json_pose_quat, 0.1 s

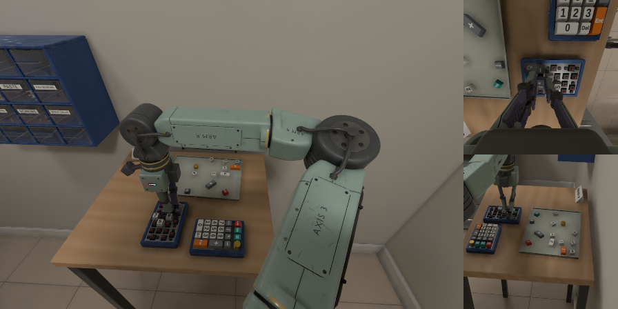R 601 131 66, 0 0 -100, -99 14 0, 15. Base. Camera 242 -8 511, 78 -7 -62, -10 -100 0
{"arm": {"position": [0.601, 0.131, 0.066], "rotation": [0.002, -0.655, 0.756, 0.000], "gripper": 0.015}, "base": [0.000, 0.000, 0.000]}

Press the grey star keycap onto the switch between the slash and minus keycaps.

{"arm": {"position": [0.601, 0.131, 0.064], "gripper": 0.011}}
